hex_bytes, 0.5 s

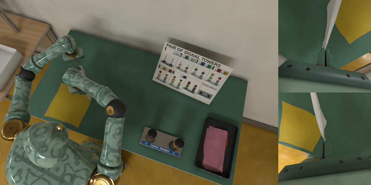R -321 1006 380, 1 100 1, 94 -1 33, 2. L -384 1008 574, -1 100 0, -95 -1 -32, 2. Base. Camera 2005, 0 94 35, 100 0 0

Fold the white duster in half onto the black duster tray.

800800800800800800F7B8047FE7FE800800800F62879060774
